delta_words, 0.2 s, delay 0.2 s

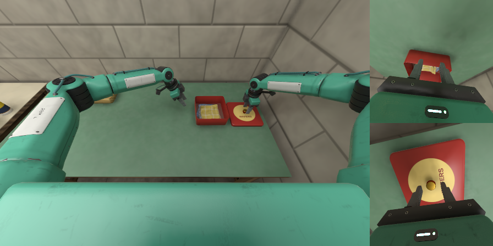R 405 605 545, 9 100 1, 0 1 -100, 50. L -5 543 552, 46 89 0, 0 0 100, 44. Base. Head 0 54. Camera 665, 0 82 58, 100 0 0

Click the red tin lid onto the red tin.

R right 1 down 23 near 1 tipaway 0 close 4 L right 0 B500500500
